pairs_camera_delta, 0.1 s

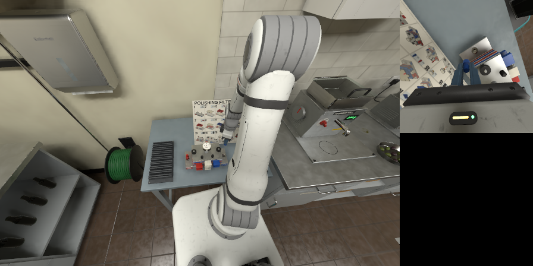R 153 47 772, 0 64 77, -37 71 -60, 13. Base. Camera 1620, 0 -64 -77

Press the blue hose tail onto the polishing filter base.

position x=-2 y=+40 z=+8 rotation rx=+0.0 ry=-8.3 rz=-10.0 grip=-13 | base forward=+0 left=+0 turn_left=+0.0
